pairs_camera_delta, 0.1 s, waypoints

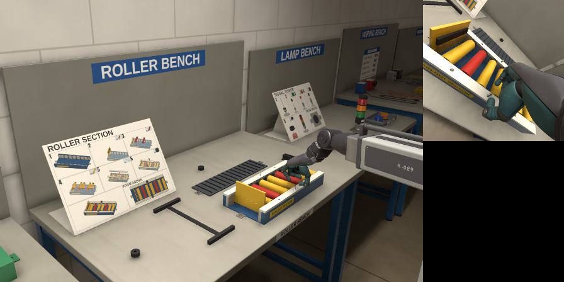R 305 157 1374, 2 93 38, -73 -25 64, 15, tips 17 24 104, 17 72 105, 6 36 86, -9 31 77, -18 31 68. Base. Camera 704, 1 -94 -35

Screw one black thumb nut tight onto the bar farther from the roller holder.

position x=+0 y=-8 z=-2 rotation rx=-0.1 ry=-0.5 rz=-0.2 grip=-1 thumb thumb_x=+0 thumb_y=+0 thumb_z=+0 index index_x=+0 index_y=-1 index_z=+0 middle middle_x=+0 middle_y=+0 middle_z=+1 ring ring_x=+0 ring_y=+0 ring_z=+1 little little_x=+0 little_y=+1 little_z=+2 | base forward=+0 left=+0 turn_left=+0.0
